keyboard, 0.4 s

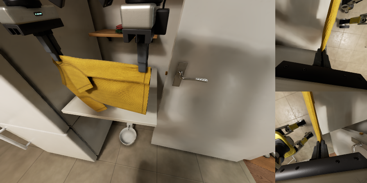R 14 106 229, 3 100 8, 25 -8 96, 4. L -261 106 304, 1 100 8, -26 8 -96, 4. Base. Camera 1264, 0 65 76, 100 0 0

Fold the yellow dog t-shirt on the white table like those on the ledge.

R> a3 r12 s26 e1 z2 L> a3 r12 s23 e1 x4
